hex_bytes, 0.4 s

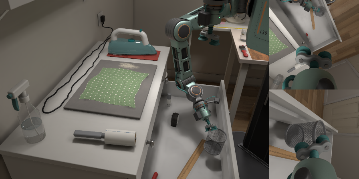R 346 753 835, 32 53 -78, 21 -85 -49, 40. L 236 293 746, 0 100 0, 53 0 -85, 40. Camera 943, 0 54 84, 100 0 0

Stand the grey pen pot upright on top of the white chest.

7FF8827AD800800800000800800800800800800000
